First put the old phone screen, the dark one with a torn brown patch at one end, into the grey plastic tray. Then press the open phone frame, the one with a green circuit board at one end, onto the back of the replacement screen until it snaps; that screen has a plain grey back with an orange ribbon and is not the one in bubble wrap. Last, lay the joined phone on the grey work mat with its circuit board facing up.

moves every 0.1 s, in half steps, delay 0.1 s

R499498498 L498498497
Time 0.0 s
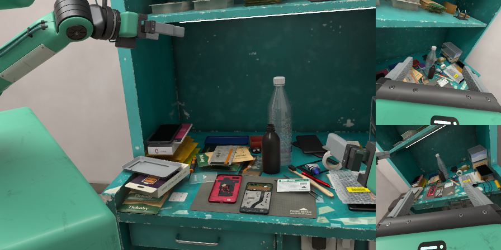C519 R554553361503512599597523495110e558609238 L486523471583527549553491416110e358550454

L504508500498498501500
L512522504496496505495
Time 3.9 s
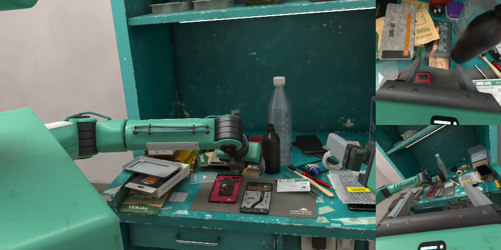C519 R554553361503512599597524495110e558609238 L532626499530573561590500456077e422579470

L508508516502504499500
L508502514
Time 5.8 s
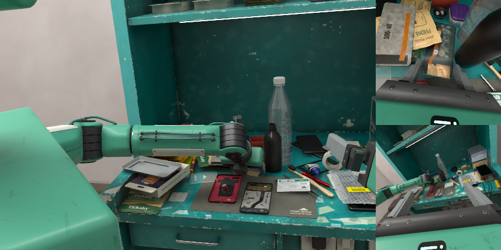C519 R554553361503512599597524495110e558609237 L533630503527572564592500461068e425581469

hold
L499492498494500501490
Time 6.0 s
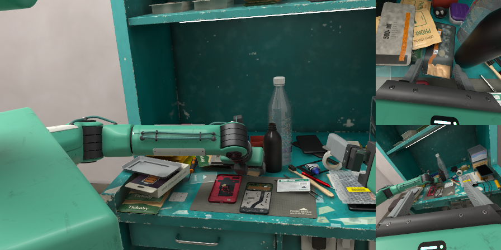C519 R554553361503512599597524495110e558609237 L533630503527572564592500461068e425581469

L499484494489500504500
L492482484490500503500
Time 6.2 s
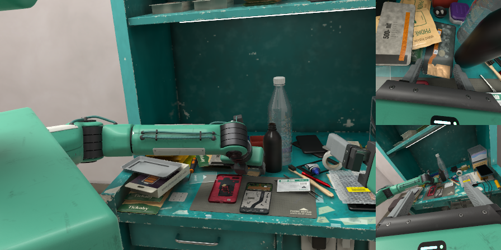C519 R554553361503512599597524495110e558609237 L533630503526573563592500461068e426581469

L487486471495500503500
L480490456497500502500
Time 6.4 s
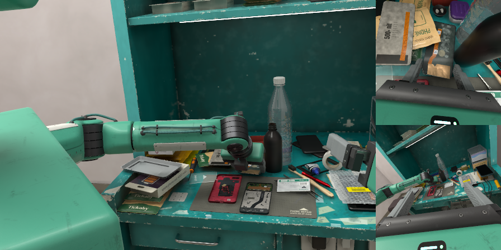C519 R554553361503512599597524495110e558609237 L533628502525576560592500461068e426580469

L476492445
L474494441498500501500
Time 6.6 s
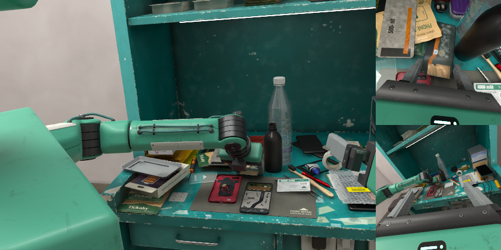C519 R554553361503512599597524495110e558609237 L531627497525577559592500461068e424580470

L474494441
L474490441497500502500
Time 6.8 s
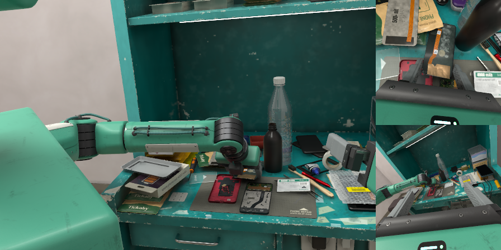C519 R554553361503512599597524495110e558609237 L528626491525578558592500461068e422580470

L478486443
L482480459
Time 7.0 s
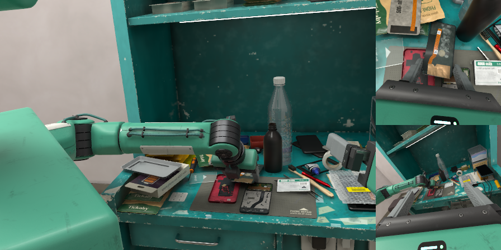C519 R554553361503512599597524495110e558609238 L525626484524578557592500461068e420579470

L488478477
L496484489
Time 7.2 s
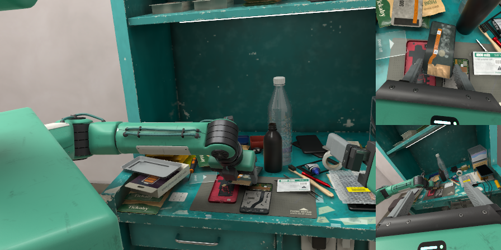C519 R554553361503512599597524495110e558609238 L523624480524579557592500461068e419579470

hold
hold
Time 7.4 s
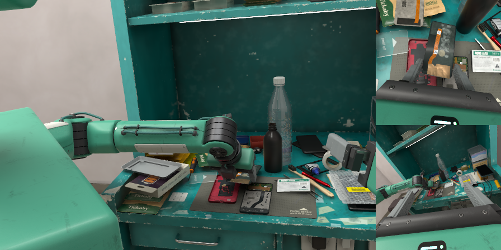C519 R554553361503512599597524495110e558609238 L522622478524579557592500461068e419579470

hold
L495486499500492500500
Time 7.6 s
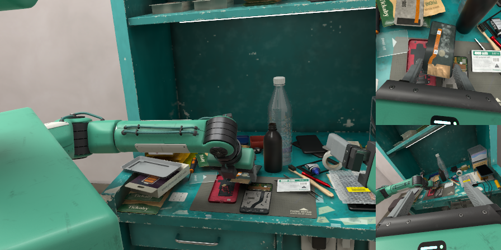C519 R554553361503512599597524495110e558609238 L523622478524579557592500461068e419579470

L488472496500484500500
L479460492500476500500
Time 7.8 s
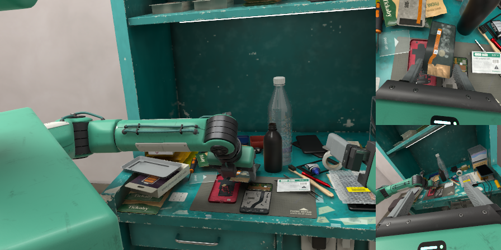C519 R554553361503512599597524495110e558609238 L522620478521579558594500465068e419578470

L468454489500470500500
L454452486500468500500e507482503
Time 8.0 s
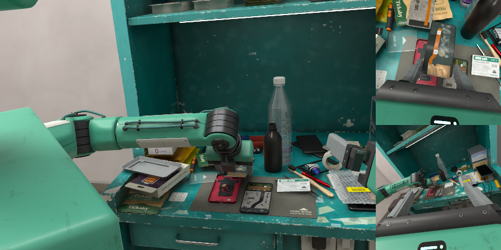C519 R554553361503512599597524495110e558609238 L519616477516579559597500474068e421578470

L443454483497466499500
L433456482497466499500
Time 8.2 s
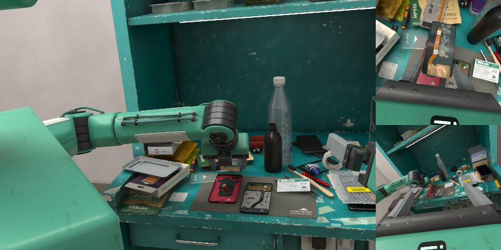C519 R554552361503512599597524495110e558609237 L514611476508579561599500487068e421576471

L428456481497468502500
L432460480497470502500e484474505
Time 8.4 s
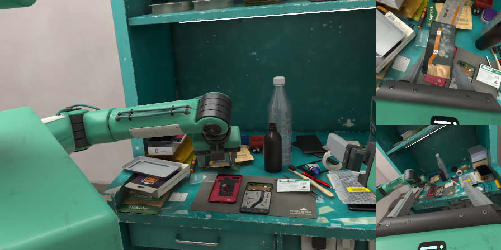C519 R554553361503512599597524495110e558609237 L506606474501580560600500499068e419574471

L440466482498472501500e484454508
L457472486498480501500e484450508
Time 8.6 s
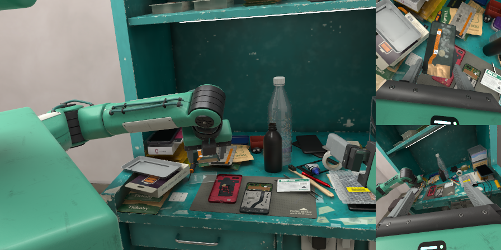C519 R554553361503512599597524495110e558609237 L499602472494580559599500510068e417572472

L470480490497486499500e489458504
L484490493e498474501
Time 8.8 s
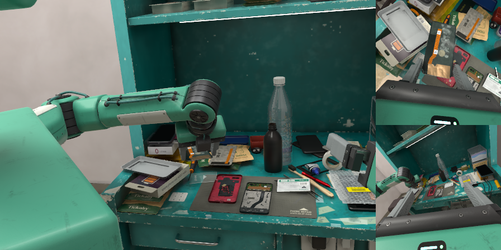C519 R554552361503512599597524495110e558609237 L495599471490581558599500517068e414566472

L493496497500498500500e498494501
hold
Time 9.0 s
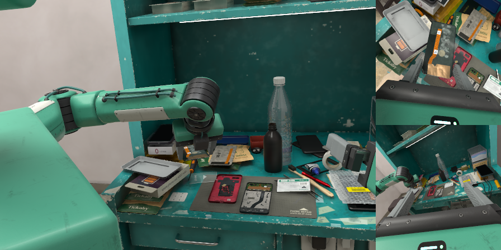C519 R554553361503512599597524495110e558609237 L494599471489581558598500519068e413563473

hold
L489502509501490502500e503486501
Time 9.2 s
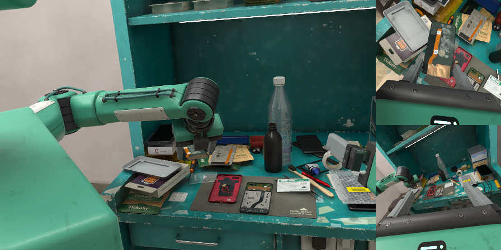C519 R554553361503512599597524495110e558609237 L494599471489581558598500519068e413563473

L478504518501478502500e497474502
L470506523503470501500e498466501
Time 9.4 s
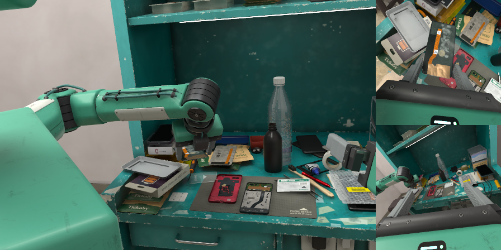C519 R554553361503512599597524495110e558609237 L492599472485581557597501524068e413562473

L466508525504466502500e497466502
Re500498500 L464506526504464502500e498468501
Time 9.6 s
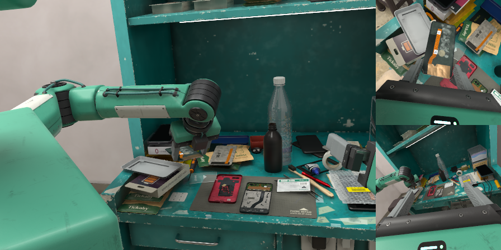C519 R554553361503512599597524495110e558609238 L489600475478580556593501536068e412558473

L463506527504462502500e499470498
Re500502500 L465508528504462502500e500472500
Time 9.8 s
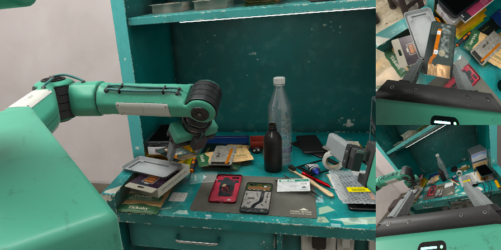C519 R554553361503512599597524495110e558609237 L485601478469579553587501549068e412554473

L466508525504464502500e502472499
L466506525504464502500e502476499
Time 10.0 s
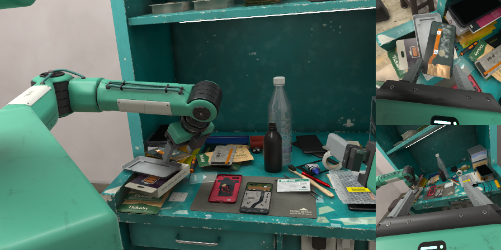C519 R554553361503512599597524495110e558609237 L481603482461578549579501561068e411551473

L464506526503464501500e499480498
L466514525503466501500e497490499
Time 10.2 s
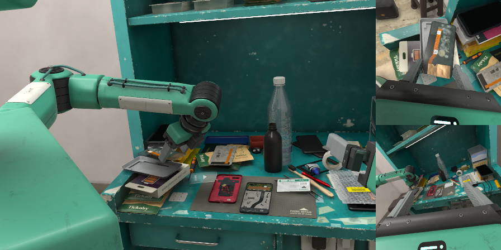C519 R554552361503512599597524495110e558609237 L478603485454577544570501572068e411548473

L469520521504468502500e500498500
L480530514502478503500e510498501
